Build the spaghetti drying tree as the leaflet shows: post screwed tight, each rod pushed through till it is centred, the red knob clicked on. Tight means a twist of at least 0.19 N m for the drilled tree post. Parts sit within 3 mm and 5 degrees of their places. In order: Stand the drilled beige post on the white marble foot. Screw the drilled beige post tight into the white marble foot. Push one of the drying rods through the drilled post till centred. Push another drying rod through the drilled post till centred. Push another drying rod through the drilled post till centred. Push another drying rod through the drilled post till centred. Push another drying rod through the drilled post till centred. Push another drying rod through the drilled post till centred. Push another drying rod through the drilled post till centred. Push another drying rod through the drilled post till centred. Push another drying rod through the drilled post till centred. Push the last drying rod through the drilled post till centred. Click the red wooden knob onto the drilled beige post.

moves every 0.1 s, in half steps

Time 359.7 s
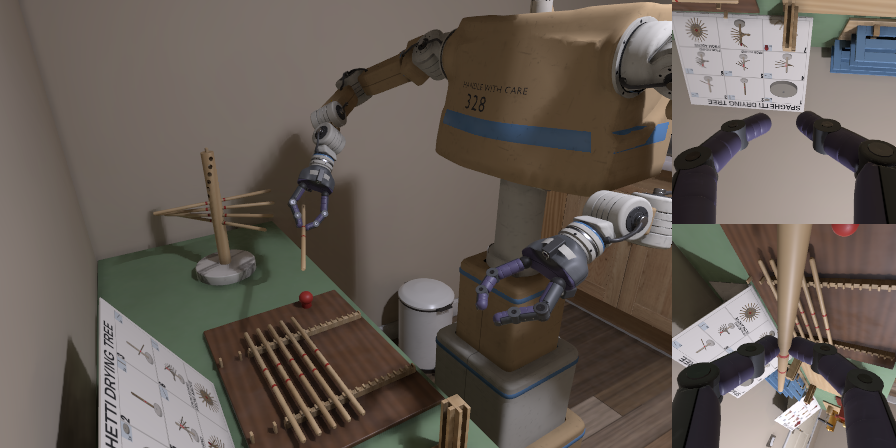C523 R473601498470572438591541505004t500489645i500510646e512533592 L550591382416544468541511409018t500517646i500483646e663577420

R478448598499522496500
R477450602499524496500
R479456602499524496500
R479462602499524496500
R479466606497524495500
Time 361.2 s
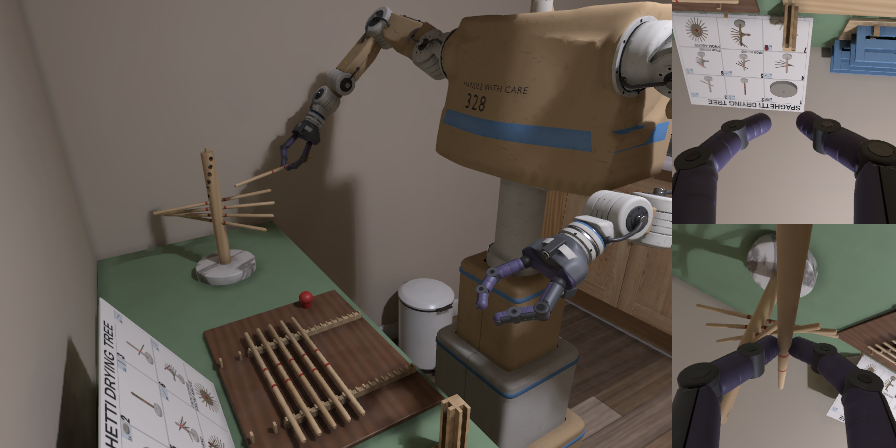C523 R456590582444574463576528441004t500489645i500510646e535496607 L550591382416544468541511409018t500517646i500483646e663577419

R479544569496526497500
R475536538498518500500
R472524511
R482510497
R495500495
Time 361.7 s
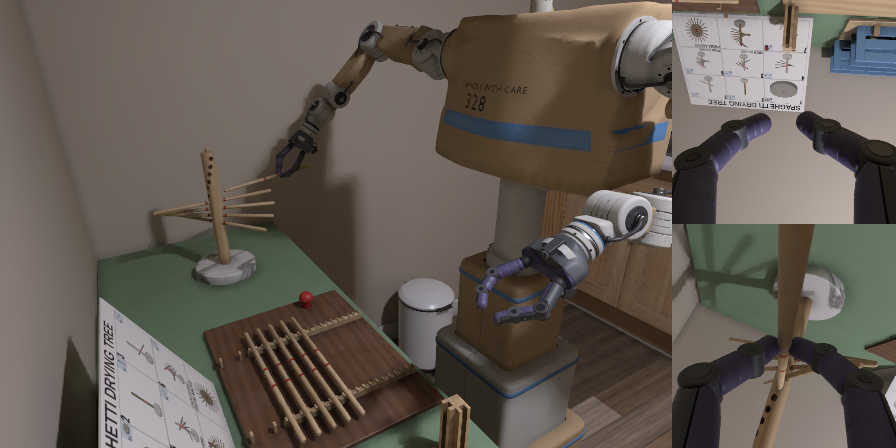C523 R449598592440574469568526431004t500489646i500510646e530505606 L550591382416544468541511409018t500517646i500483646e663577419

R500496498502502500500
hold
hold
hold
hold
R503496496
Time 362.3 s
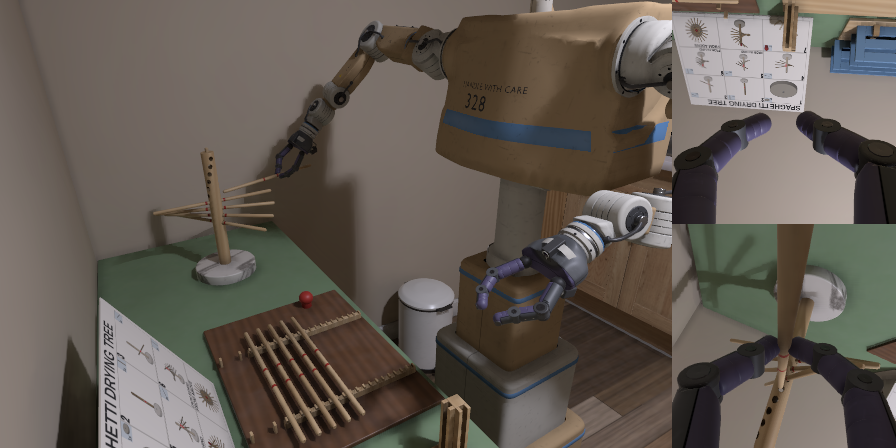C523 R449598592440574470567526431004t500489646i500510646e530505606 L550591382416544468541511409018t500517646i500483646e663577419

hold
R503494496
hold
hold
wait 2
R499496494
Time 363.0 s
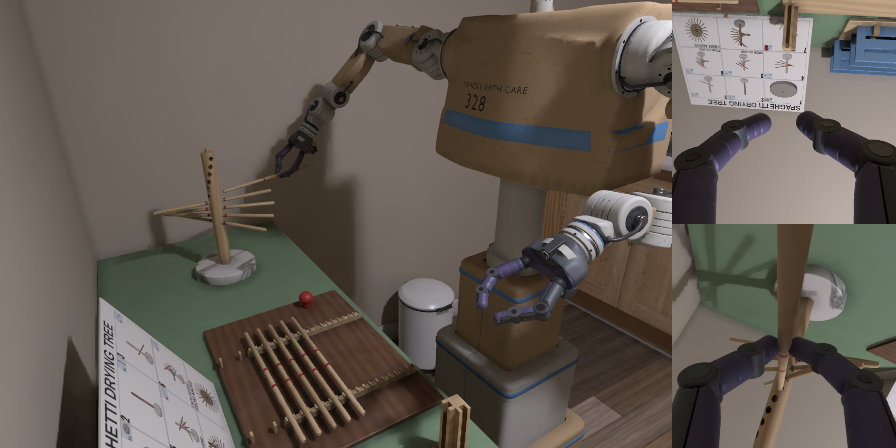C523 R449598592440574470567527431004t500489646i500510646e530504606 L550591382416544468541511409018t500517646i500483646e663577419

R497496491
R496496491
R496496491
R496496491
R496496491
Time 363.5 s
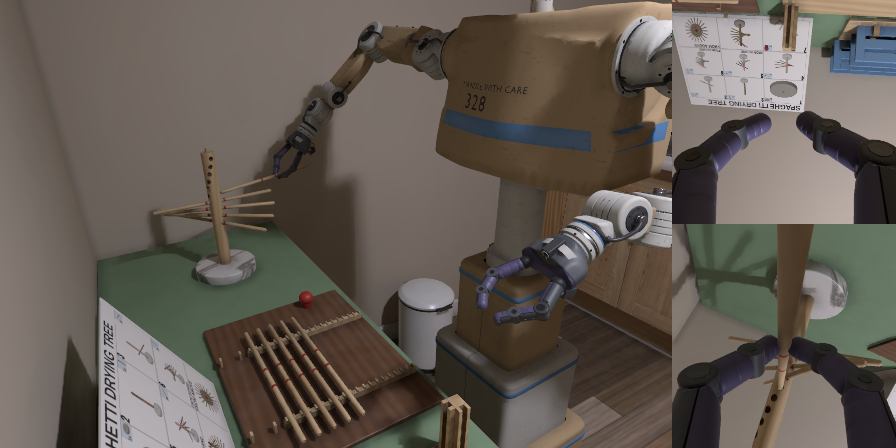C523 R447598590440574470567527431004t500489646i500510646e530505606 L550591382416544468541511409018t500517646i500483646e663577419

R496496491
R496496491
R496496491
R495496493
R495496493
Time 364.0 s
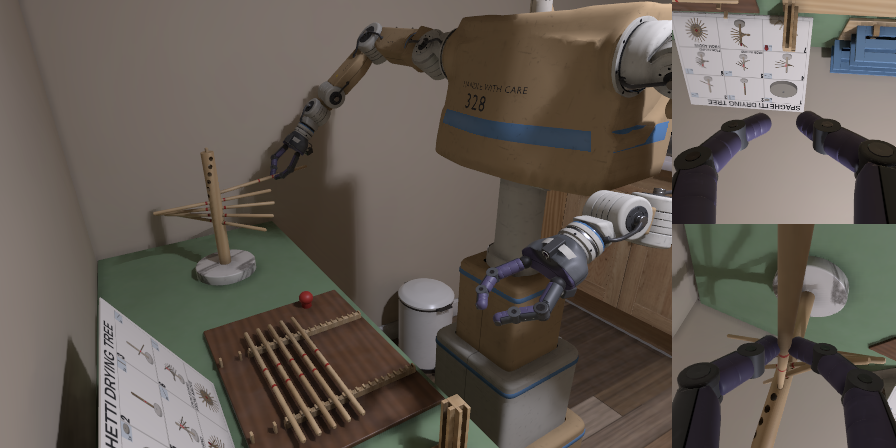C523 R445598588440574470567526431004t500489646i500510646e529506606 L550591382416544468541511409018t500517646i500483646e663577419

R497496493
hold
hold
hold
R495496493
R485496483
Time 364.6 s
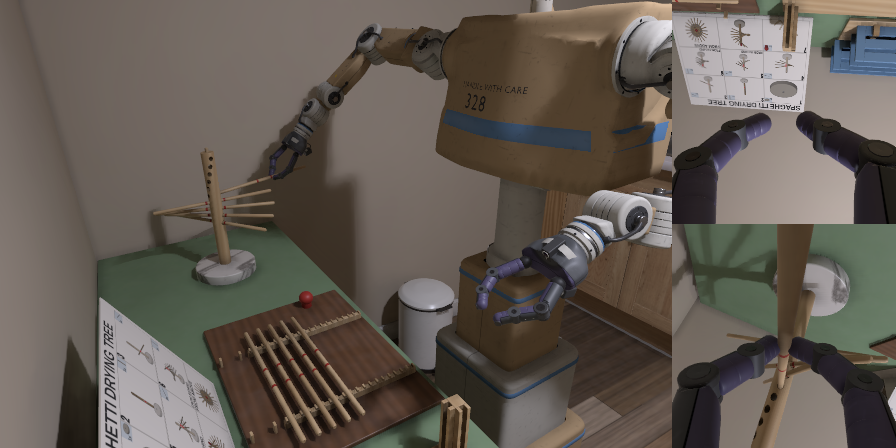C523 R444598587440574470567526431004t500489646i500510646e528507606 L550591382416544468541511409018t500517646i500483646e663577419

R472496473498498500500
R466498465
R461498458
R454496453
R454494451
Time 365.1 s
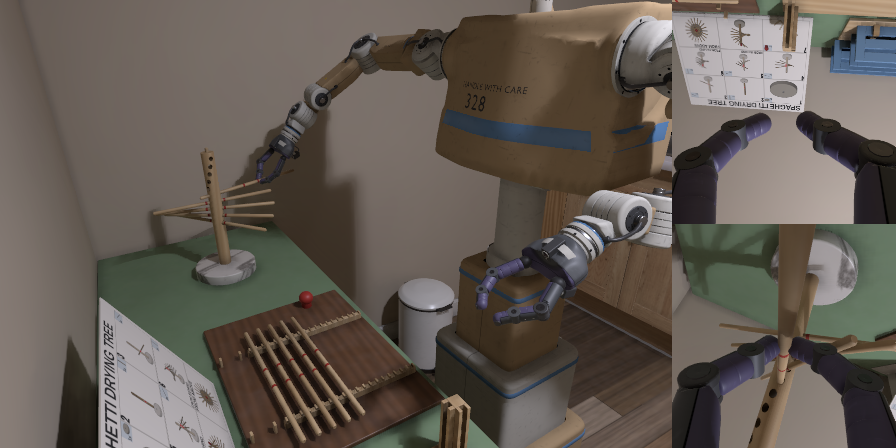C523 R434598577441574469568525431004t500489645i500510646e523514603 L550591382416544468541511409018t500517646i500483646e663577419

R452494449
R450496448
R450496448
R454496451
R458494454
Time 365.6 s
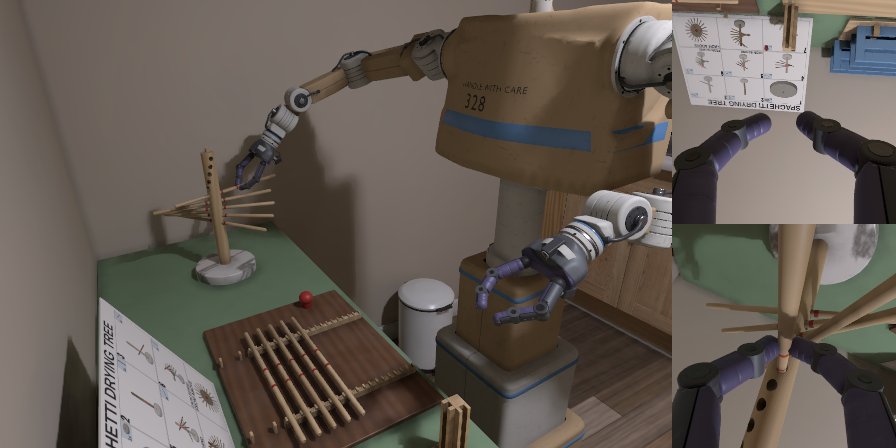C523 R421598564441574469568525431004t500489646i500510646e514524595 L549591382416544468541511409018t500517646i500483646e663577419

R463494459
R473496469
R482496478
R490496486
R496496491
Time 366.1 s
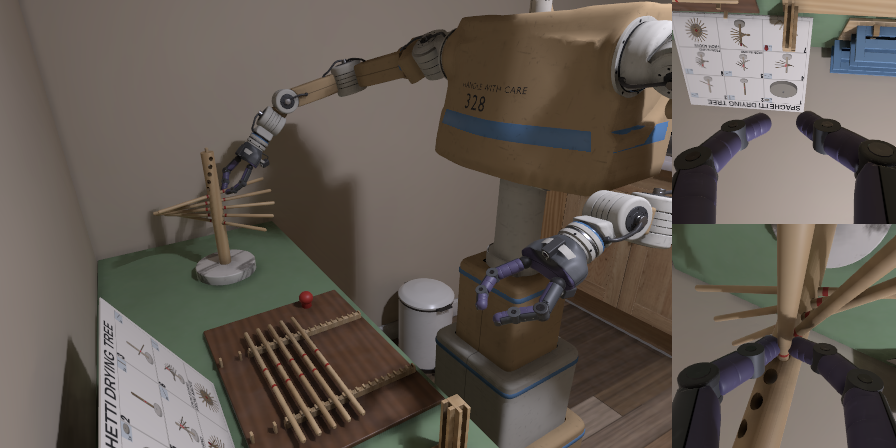C523 R413598557441574469568525431004t500489646i500510646e507528588 L550591382416544468541511409018t500517646i500483646e663577419

hold
hold
hold
Rt500512494i500484493
R504496501
hold
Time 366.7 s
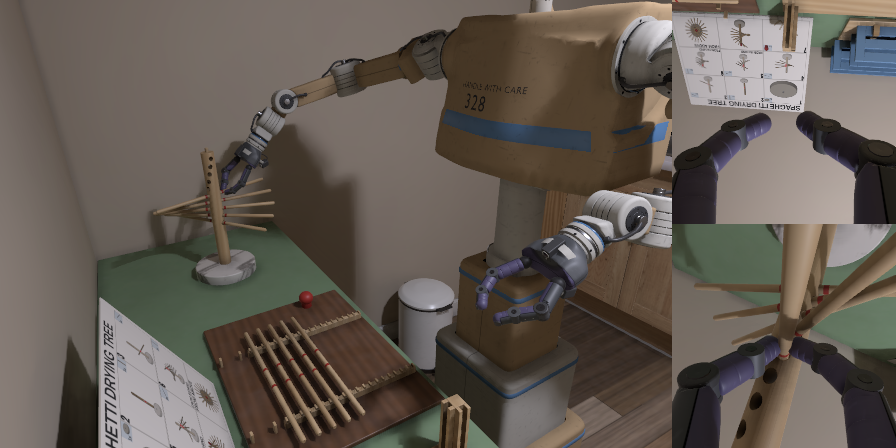C523 R413598557441574469568526431004t500490645i500511646e507528588 L550591382416544468541511409018t500517646i500483646e663577419

hold
hold
Rt500506498i500491497
Rt500499500i500499500
Rt500498500i500502500
Rt500496500i500504500
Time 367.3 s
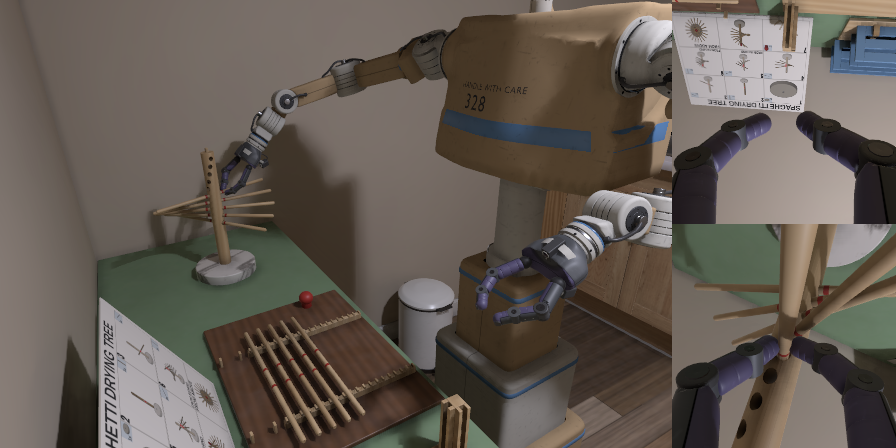C523 R413598557441574469568526431007t500488646i500512647e507528588 L550591382416544468541511409018t500517646i500483646e663577419

Rt500495500i500506500
Rt500494500
Rt500497501i500503500
Rt500499500
R506486499
